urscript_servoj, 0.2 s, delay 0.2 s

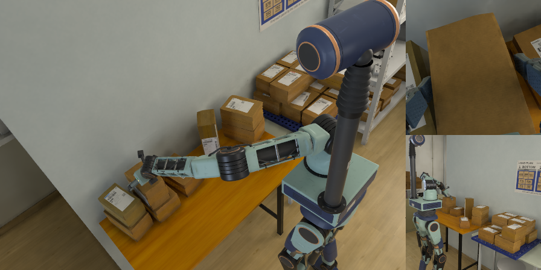R joints -74 77 -58 65 40 34 36, 628 465 947, 62 -2 -79, -3 -100 0, 122. Torso joints 450. Base. Camera -334 748 2027, 60 -41 -68, -67 -72 -16
servoj([-1.2987, 1.3515, -1.0047, 1.1269, 0.6940, 0.5856, 0.6309])
rq_move(30)
set_torso([0.450])
set_base([0.000, 0.000, 0.0000])

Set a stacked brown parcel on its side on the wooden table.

rq_move(70)
